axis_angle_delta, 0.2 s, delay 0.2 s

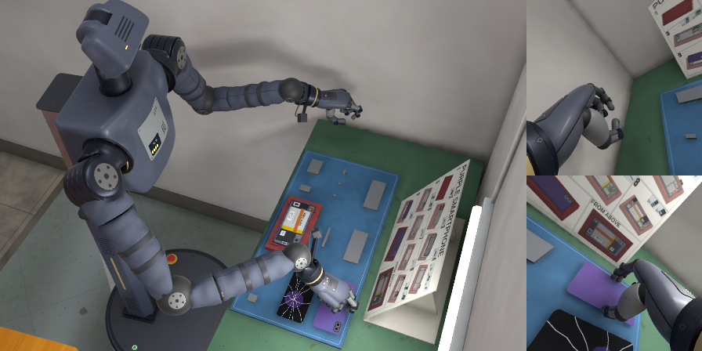R 635 -165 29, 0 0 -100, 99 -12 0, 57, tips 15 12 124, 23 83 125, 7 85 125, -10 40 59, -21 40 53. L 568 396 150, 43 14 -89, -87 -23 -45, 8, tips 17 -30 106, 18 -64 108, 6 -43 74, -10 -40 66, -21 -39 60. Camera 719 -955 1548, -20 60 -78, 96 26 -5

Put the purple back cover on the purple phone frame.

right position: -0.1 0.2 2.5; rotation: 0.43 -0.90 -0.04 0.7; gripper: 4.2; thumb: 0.0 1.1 -0.1; index: 0.0 -0.3 0.0; middle: 0.0 -0.5 0.0; ring: 0.0 0.1 -0.2; little: 0.0 0.1 -0.1
left position: 0.1 0.0 0.0; gripper: 0.8; thumb: 0.0 0.0 0.0; index: 0.0 -0.1 0.0; middle: 0.0 0.0 -0.1; ring: 0.0 0.0 0.0; little: 0.0 -0.1 -0.1
